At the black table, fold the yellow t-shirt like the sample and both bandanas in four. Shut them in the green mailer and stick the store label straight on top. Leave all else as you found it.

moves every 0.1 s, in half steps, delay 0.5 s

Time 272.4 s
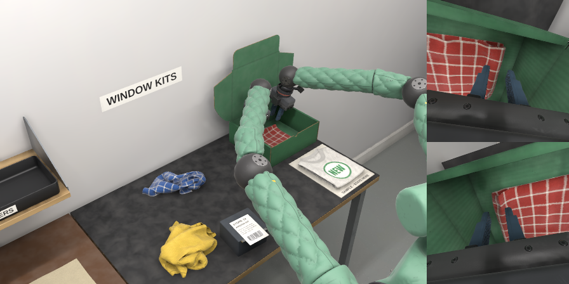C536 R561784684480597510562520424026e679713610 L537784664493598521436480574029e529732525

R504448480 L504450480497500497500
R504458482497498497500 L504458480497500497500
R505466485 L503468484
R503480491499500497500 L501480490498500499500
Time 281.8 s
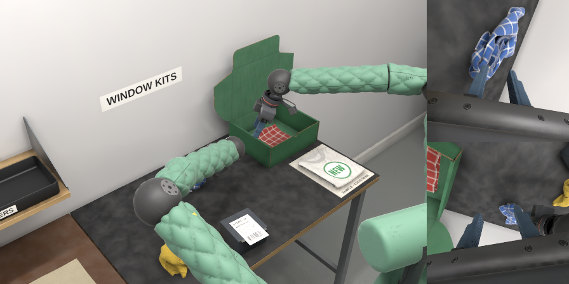C536 R533747599466594503492500400054e676684569 L480782585441569541451429550034e465697454

L499498496
hold
hold
hold
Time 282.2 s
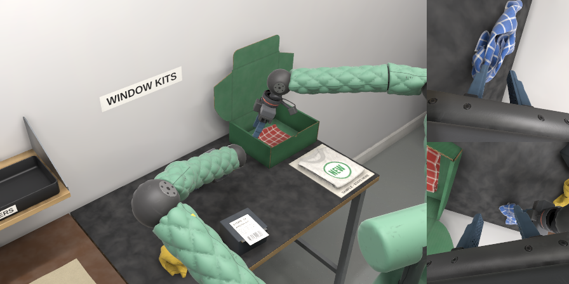C536 R533747600466594503492500400054e676684569 L480783585440567543455427552032e465697454

hold
hold
L498496499
L496498499
hold
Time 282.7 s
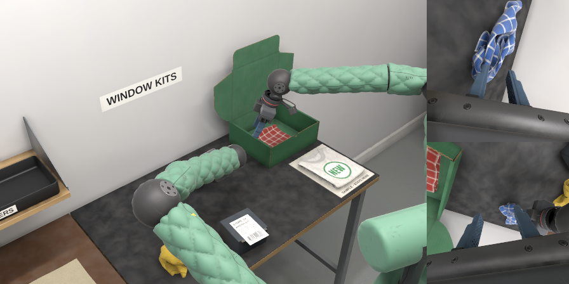C536 R533747600466594503492500400054e676684569 L480783585440567543455427552031e465697454

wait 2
L498498499
L495502503500500500496
L491508508
L489512509500500500495
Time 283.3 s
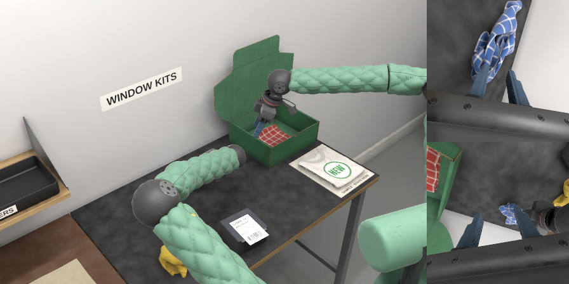C536 R533747600466594503492500400054e676684569 L479783585440567543455427552031e465697454

L487512508
L487512508
L487512508
L487512508e502520520
L487512508
